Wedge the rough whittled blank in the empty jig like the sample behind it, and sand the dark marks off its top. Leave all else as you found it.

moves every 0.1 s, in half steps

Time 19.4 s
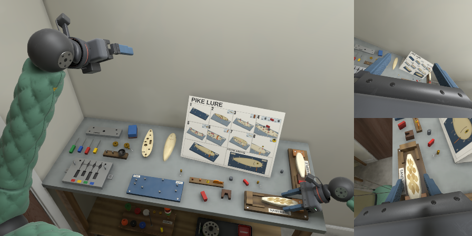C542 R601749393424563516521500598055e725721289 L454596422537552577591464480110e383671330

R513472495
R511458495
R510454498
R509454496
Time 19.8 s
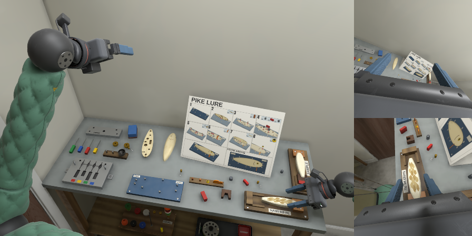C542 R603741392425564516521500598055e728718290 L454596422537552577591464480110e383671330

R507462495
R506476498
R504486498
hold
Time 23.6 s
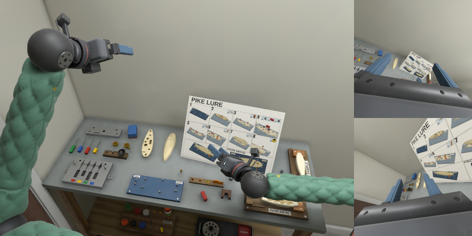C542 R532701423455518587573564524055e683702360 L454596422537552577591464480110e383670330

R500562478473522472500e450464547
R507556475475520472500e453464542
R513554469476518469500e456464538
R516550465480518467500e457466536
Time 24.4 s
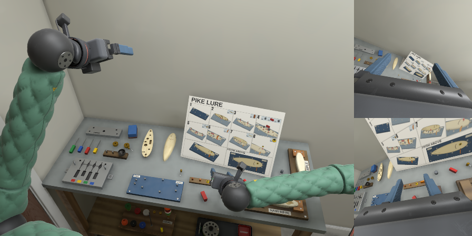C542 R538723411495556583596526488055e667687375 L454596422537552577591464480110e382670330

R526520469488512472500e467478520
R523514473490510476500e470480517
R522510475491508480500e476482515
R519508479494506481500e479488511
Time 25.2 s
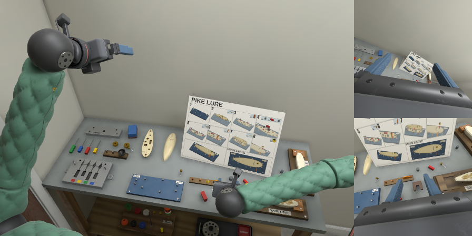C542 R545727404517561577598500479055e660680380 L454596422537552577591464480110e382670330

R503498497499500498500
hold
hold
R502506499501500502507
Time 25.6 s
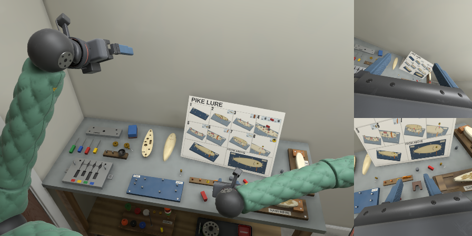C542 R545727404517562577598500479055e660680380 L454596422537552577591464480110e382670330

R501516502
R502534506
R504550509
R505558511
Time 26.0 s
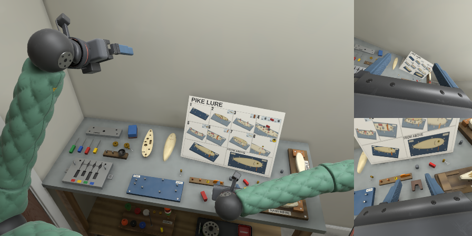C542 R545737406517562577598500478062e660684379 L454596422537552577591464480110e382670330

R504552509
R502538506
R503522501
R502510499
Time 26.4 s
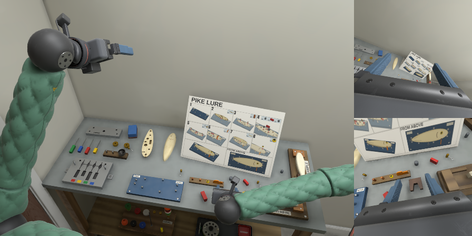C542 R546745407517562577598500478062e660688377 L454596422537552577591464480110e382670330

hold
hold
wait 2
R503502503
R505512507
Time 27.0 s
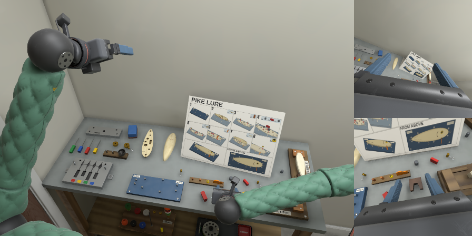C542 R546745408517562577598500479062e660688377 L454596422537552577591464480110e382670330

R505524507
R505534507
R503530503
R501520497
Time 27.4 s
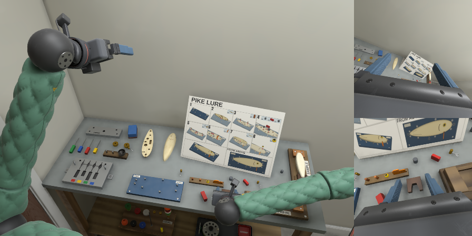C542 R547752410517562577598500478062e660691376 L454596422537552577591464480110e382670330

R501508497
hold
hold
R501496497500500500460
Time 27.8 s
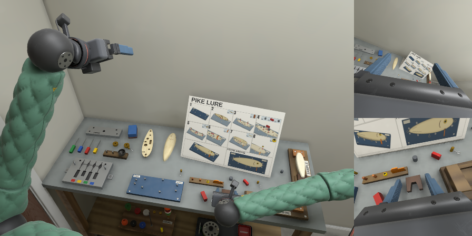C542 R546753409517562577598500478062e660691376 L454596422537552577591464480110e382670330

R501498497500500500460
R501498497500500500460
R501498497500500500490
R501498497500500500490
R502498499500500500490
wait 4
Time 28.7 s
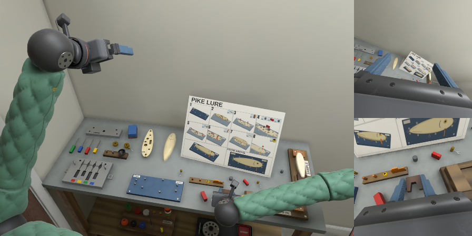C542 R546753410517562577598500478039e660691376 L454596422537552577591464480110e382670330

R501486497
R501472497
R503450497502498499500
R505434496502494499500
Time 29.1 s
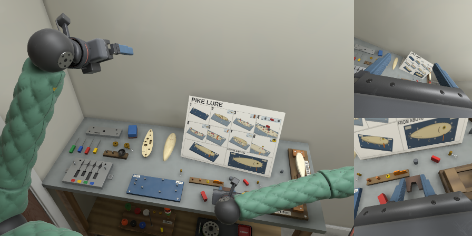C542 R547748410516561577598500479039e661689377 L454596422537552577591464480110e382670330

R511434495500484500500
R519448494500472500500
R523468492500464500500
R525488492500462500500
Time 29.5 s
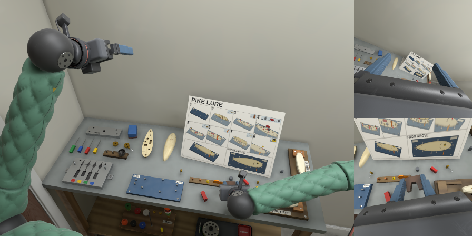C542 R550737409502561579600500498039e672678377 L454596422537552577591464480110e382670330

R523496492500462500500
R523498492501462502500
R524498490500460500500
R524498490500460500500e565448479
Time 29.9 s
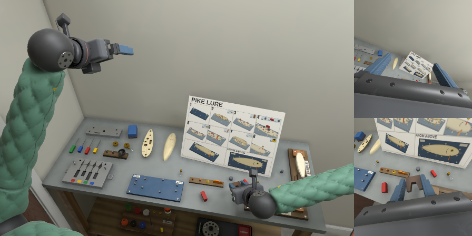C542 R555737407479561576596500527039e687669372 L454596422537552577591464480110e383670330

R524496490498460501500e562448476
R524496490498462501500e556456474
R525498487500462500500e556454474
R525498487500462500500e546452476
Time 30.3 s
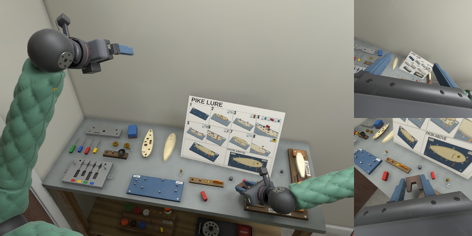C542 R560737405457561567584500554039e701658366 L454596422537552577591464480110e383671330

R526496489500462500500e541446478
R525498487500462500500
R527496486500462500500
R527496486500462500500
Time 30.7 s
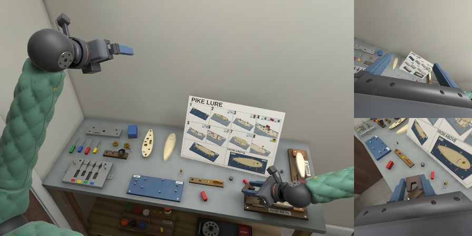C542 R565737403440561552565500576039e710647361 L454596422537552577591464480110e383671330

R527496486500460500500
R527498486498462501500
R529498486498462501500
R528498484500462500500
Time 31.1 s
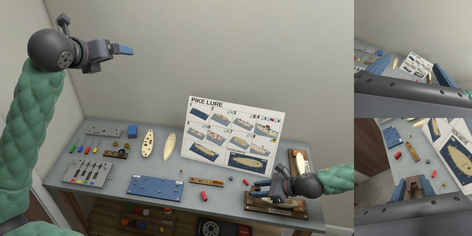C542 R571737400428561532541500591039e714634358 L454596422537552577591464480110e383671330

R525506487500466500500
R519516488499474498500
R512520493499486498500
R505518496500494500500
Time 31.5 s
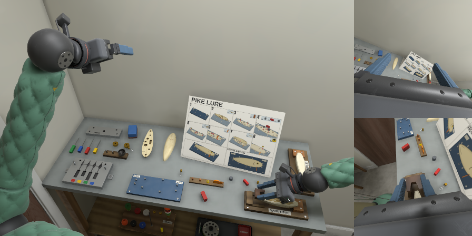C542 R575740398423562517522500598039e712627359 L454596422537552577591464480110e383671330

R503512497
hold
hold
hold
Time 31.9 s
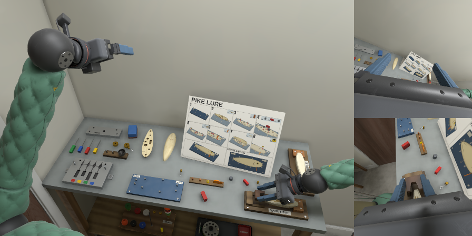C542 R575741398423561517521500598039e712629359 L454596422537552577591464480110e383671330

R501506497
R501518497
R501526497
R504530498
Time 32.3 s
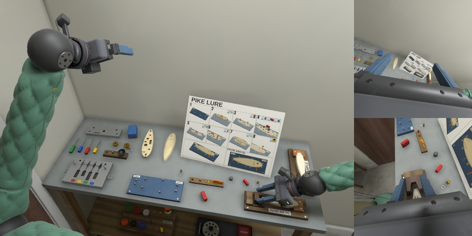C542 R575745398423561517521500598039e712633359 L454596422537552577591464480110e383671330

R509524496
R516514496
R517504495
R517500493
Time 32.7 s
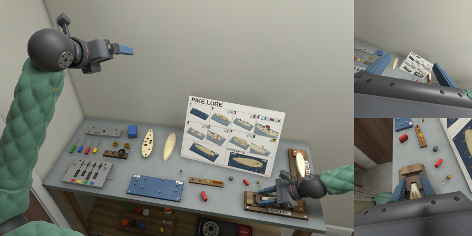C542 R578749398423561517521500598039e714636358 L454596422537552577591464480110e383671330

R510500493
hold
hold
R501498497500500500500
hold
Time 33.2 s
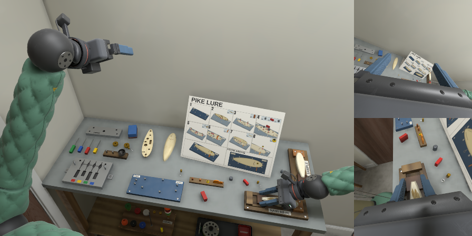C542 R578749397423561517521500598039e715637357 L454596422537552577591464480110e383671330

hold
hold
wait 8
R501498497500500500523
hold
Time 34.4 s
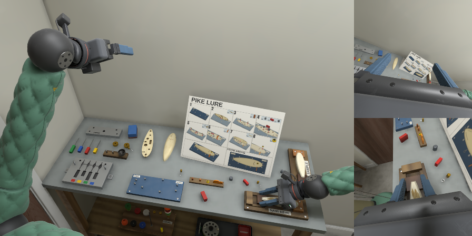C542 R578749397423561517521500598050e715637357 L454596422537552577591464480110e383671330

hold
hold
R501496497
R504490498
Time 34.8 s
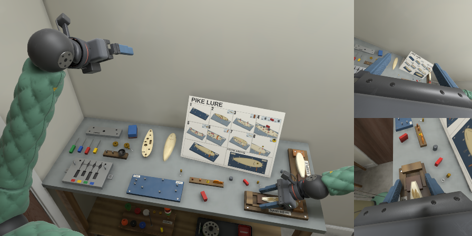C542 R578749397423561517521500598062e715637357 L454596422537552577591464480110e383671330

R507482497
R509462496
R503446497500498500497
R475444502499490498500
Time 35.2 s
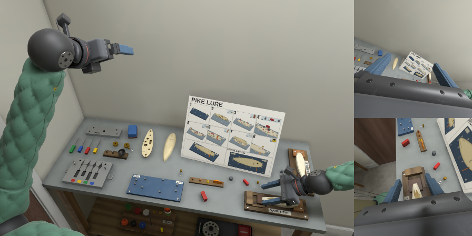C542 R579741397422561516520500598062e715629356 L454596421537552577591464480110e383671330

R442456507499482498500
R414474513501476497500
R406492514501476497500
R402500515499474498500
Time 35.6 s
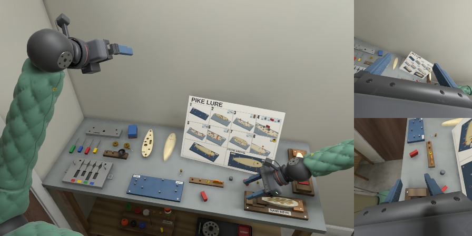C542 R560737400422563502502500600059e697619369 L453597422537552577591464480110e383671330

R406500514500474500500e386494564
R405500512502474499500
R405500512502476499500
R408500513501476497500
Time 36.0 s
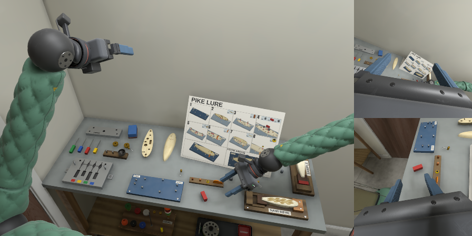C542 R539738404424563487483500598059e673617381 L454596422537552577591464480110e383670330

R410504512501476497500
R425514508502482499500
R449526502500490500500e433536522
R471524499500496500500e454534515
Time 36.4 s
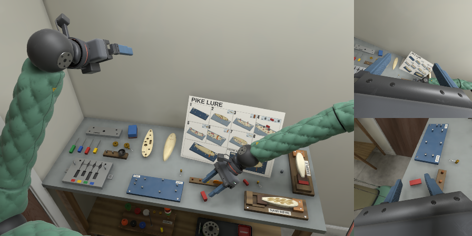C542 R523742406427564477471500596059e654620388 L454597422537552577591464480110e382670330

R488518497e473528509
R498508494e483516505
hold
hold
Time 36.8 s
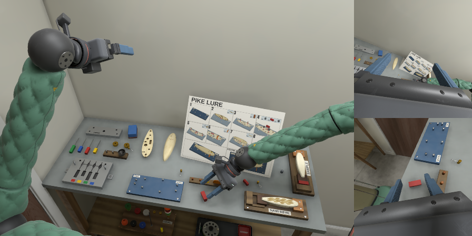C542 R522744406427564478471500596059e652622388 L454596421537552577591464480110e382670330

hold
R497504497500498500500
R494514496
R491526495
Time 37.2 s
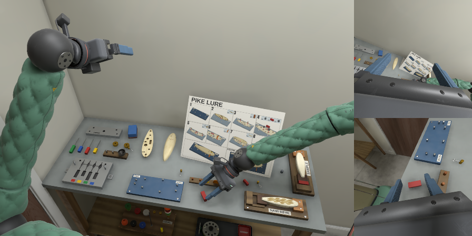C542 R521747405427564477470500595059e650624389 L454596422537552577591464480110e382670330

R493534494
R496530495
R501520497
R502508499
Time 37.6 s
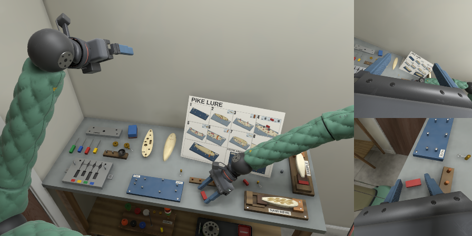C542 R520753405427564477470500595059e649630390 L454596422537552577591464480110e382670330

hold
hold
R501496497501500502460
R501496497501500502460
R503498497500500500460
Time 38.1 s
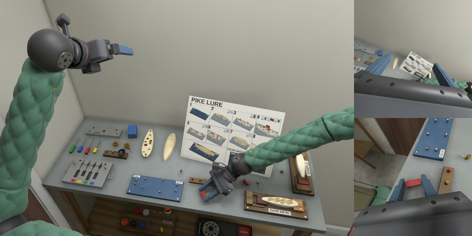C542 R520753405427564477470500595038e650631390 L454596422537552577591464480110e382670330

R501498497500500500490
R501496497500500500490
R501496497500500500490
hold
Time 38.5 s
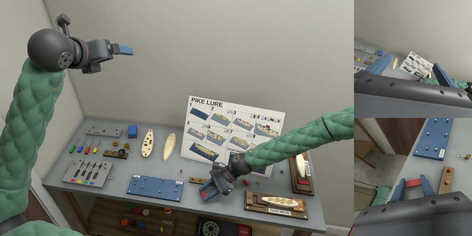C542 R520753405427564477470500595038e649631390 L454596422537552577591464480110e382670330

R501498497
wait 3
R501488497
R502474499
R506452498e493464499
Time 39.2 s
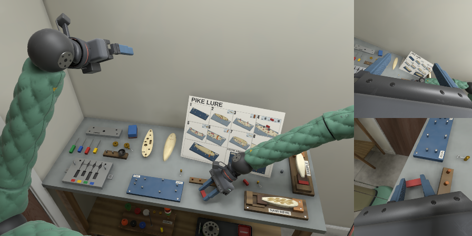C542 R520751405427564477470500595038e650629389 L454596422537552577591464480110e382670330

R514436496500502500500
R540434492500510500500
R570444490500520500500
R590468488500526500500
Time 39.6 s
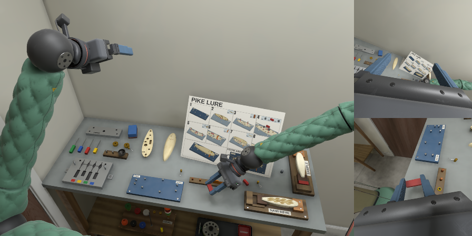C542 R529738404425564483478500598038e660617386 L454597422537552577591464480110e382670330

R602488485500528500500
R607498487501530502500
R603500487500530500500
R603500487500530500500
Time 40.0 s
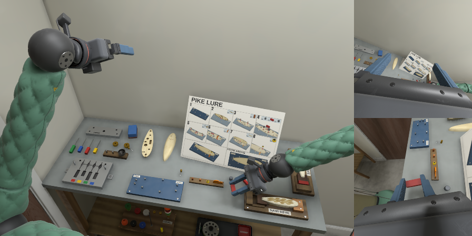C542 R551737401423564501501500600038e685618376 L454596422537552577591464480110e382670330

R600500486500528500500
R586510487500524500500
R567518489500518500500
R539522494500510500500
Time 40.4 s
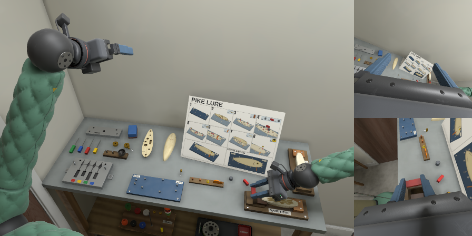C542 R570739399425564515519500598038e704622365 L454596421537552577591464480110e383671330

R514518498500504500500
R502510499
hold
R501498497
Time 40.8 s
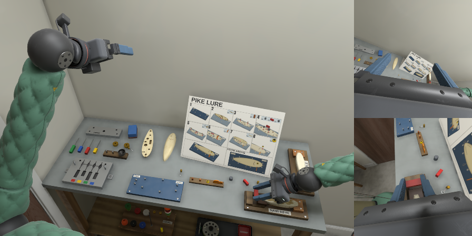C542 R572742399425564516521500598038e706625364 L454597422537552577591464480110e383671330

hold
hold
hold
R501504497
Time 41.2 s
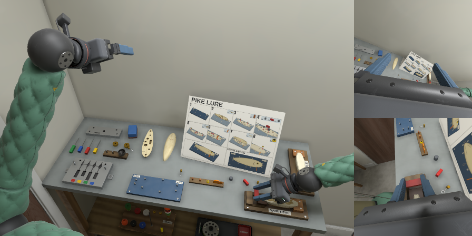C542 R572742399425564516521500598038e706625364 L454596421537552577591464480110e383671330

R501514497
R503522497
R503526497
R501524497
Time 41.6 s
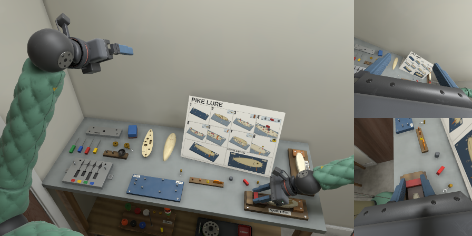C542 R572747399425564516520500598038e706630364 L454596422537552577591464480110e383671330

R501516497
R501506497
hold
hold
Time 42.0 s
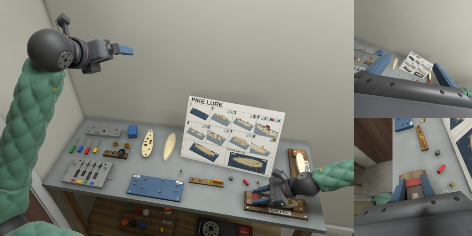C542 R572749399425564516521500598038e706633364 L454596421537552577591464480110e383671330

hold
R502498499500500500500
hold
R501498497
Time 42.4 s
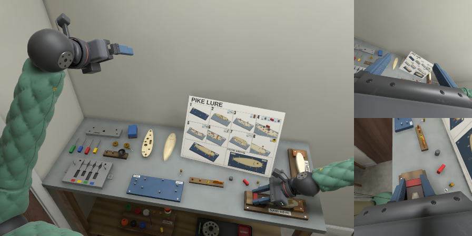C542 R572749399425564516521500598038e707633364 L454596422537552577591464480110e383671330

hold
R501496497
hold
hold
hold
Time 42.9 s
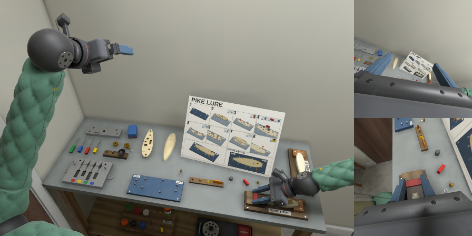C542 R572749399425564516521500598038e706632364 L454596422537552577591464480110e383671330

R501498497500500500522 L500506500501500502460
L499518507501498502500
R503492497 L497536519501498502500
R507482495 L495554530500498504500
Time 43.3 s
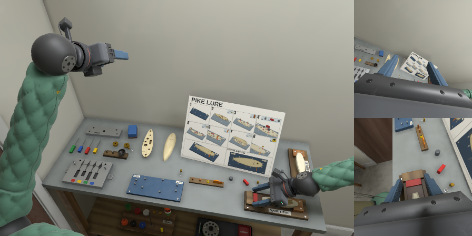C542 R572748399425564516521500598060e706632364 L453601424536552577592465481070e384675330

R509462496 L493574540501496506500
R511438495500502500500 L492586547501494508500
R510416498500506500500 L491592550501494508500
R508402499500510500500 L490592548501494508500
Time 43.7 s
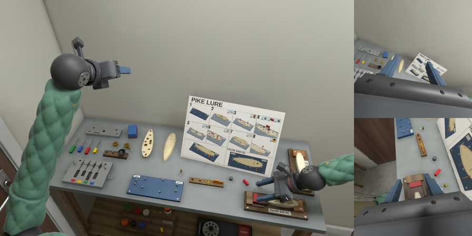C542 R574736399425564518523500597060e708620361 L451620435530554579594471484070e388688328

R506396499500516500500 L491592550501494506500
R504392500500520500500 L491592550501494506500
R503394501500520500500 L491590550499494509500
R503392503500520500500 L491594551499494509500
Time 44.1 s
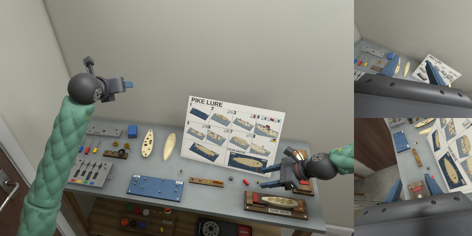C542 R575713399428564528536500593060e708598355 L449642447524555580596476488070e392699325

R503394503500520500500e485410469 L491590550501494508500
R503392501500522500500e483408466 L491592550501494506500
R503390501500522500500e477402462 L491592551499494507500
R503394501500520500500 L491590550499496509500
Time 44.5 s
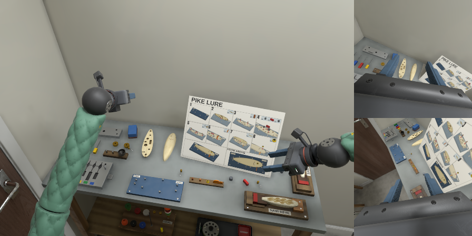C542 R575690400434564539551500586060e706577346 L446662459517557581598481492070e395706322

R504394500500522500500 L489594550499496509500
R504400498500520500500 L490590548501494506500
R503412501500516500500 L491590550501494506500
R503430501500514500500 L491590550499494507500
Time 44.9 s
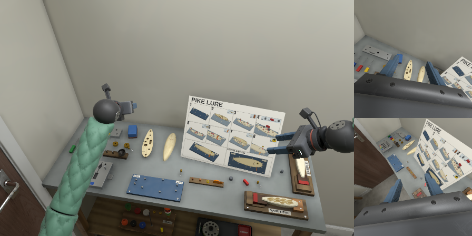C542 R575668401440564548563500578060e699555333 L444684471511558581599487496070e399711322

R504450500500510500500 L491590551499494507500
R504468498502506499500 L491594551499494507500
R504486498 L491592550499496507500
L491592551499496507500
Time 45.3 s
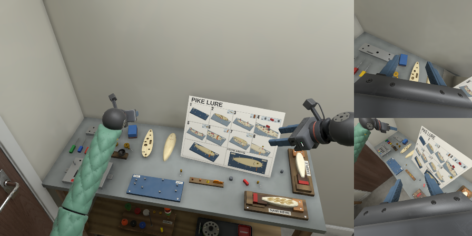C542 R576661401443564551567500574060e696547327 L441705483505559580600492500070e404717326

R501496497 L491592551499494507500
L490588548499494507500
L490590548499494507500
L490590548499496507500
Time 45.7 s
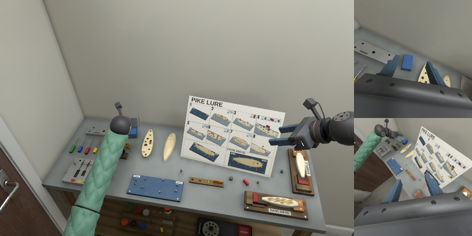C542 R576661401443564551567500574060e695547327 L439727495499561579600497504070e412723331

L493576540498496505500
L495562530
L499544518
L499524509501500502500
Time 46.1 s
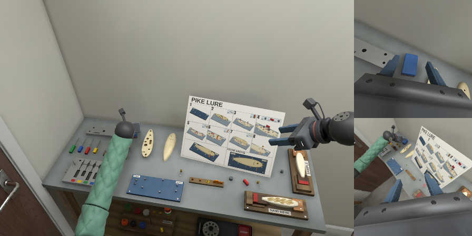C542 R576661401443564551567500574060e695547327 L438742502496562579600499506070e418727335

L501508502
hold
hold
hold
hold
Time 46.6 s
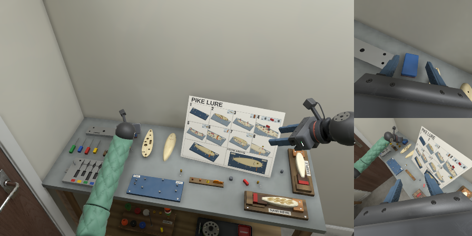C542 R576661401443564551567500574060e695547327 L438743503496561579600500505070e419728336

L503492497
hold
L500492496
hold
